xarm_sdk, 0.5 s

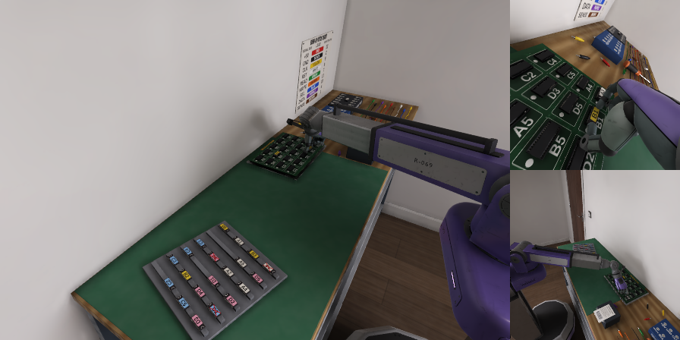R 576 -526 19, 8 -3 -100, -19 -98 2, 11, tips 18 25 104, 18 69 104, 7 32 70, -8 29 64, -18 31 57. Base. Camera 393 607 654, 30 -78 -55, -93 -37 2
arm.set_servo_cartesian([575.9, -526.5, 18.6, 179.1, -4.6, -11.0])
arm.set_gripper_position(96)
arm.move_thumb(17.7, 25.1, 104.2)
arm.move_index(17.9, 69.1, 104.5)
arm.move_middle(6.8, 32.2, 70.4)
arm.move_ring(-7.7, 28.8, 63.5)
arm.move_little(-17.6, 30.9, 56.6)
base.move(0.0, 0.0, 0.0)

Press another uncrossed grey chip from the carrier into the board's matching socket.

arm.set_servo_cartesian([582.6, -477.1, 43.0, 179.4, -4.2, 4.3])
arm.set_gripper_position(150)
arm.move_thumb(16.6, 21.3, 104.3)
arm.move_index(16.8, 73.4, 104.3)
arm.move_middle(6.8, 33.7, 78.9)
arm.move_ring(-8.6, 29.2, 69.1)
arm.move_little(-17.7, 30.9, 61.6)
base.move(0.2, 0.0, 0.0)
